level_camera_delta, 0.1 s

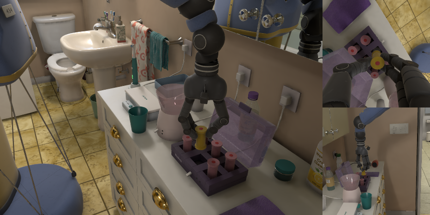R 116 452 676, 1 100 -1, -97 1 23, 14, tips 0 -20 176, 15 20 178, -15 15 177. Camera 600, 0 49 87, 100 0 0

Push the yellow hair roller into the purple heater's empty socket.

R500502503501500500486t500519491i500482493m500486494
